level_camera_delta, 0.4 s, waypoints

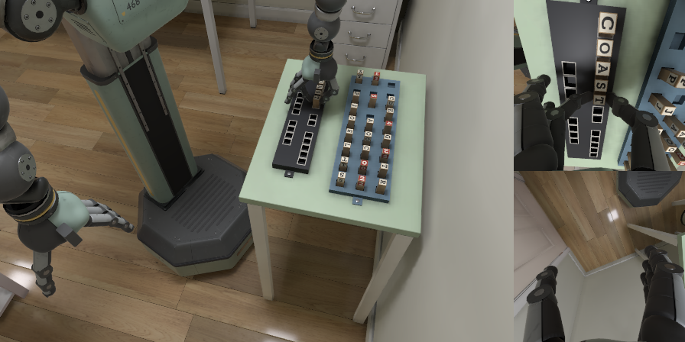R -326 571 264, 0 100 0, 60 0 80, 126, tips 0 -75 145, 23 74 147, 0 74 147, -23 74 147. L 116 767 805, -2 100 1, 97 2 -26, 17, tips 0 18 145, 23 -78 145, 0 -16 146, -23 -79 145. Base. Camera 803, -6 81 59, 100 7 0

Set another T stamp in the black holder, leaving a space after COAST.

R500500500 L500481499499501498525t500512500i500482490m500487500r500482489 B500500500
